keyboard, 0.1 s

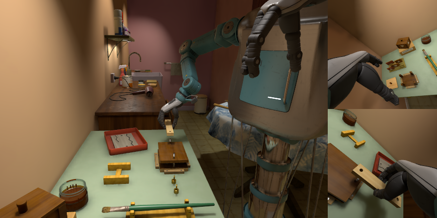R 28 360 961, 0 100 0, -100 0 -3, 25, tips 15 25 125, 24 65 126, 7 66 125. L 179 25 348, 0 100 0, 88 0 47, 96, tips 15 12 123, 21 -106 124, 4 -106 125. Base. Camera 1279, 0 28 96, 100 -1 0

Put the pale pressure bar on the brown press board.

R> d2 s22 x15
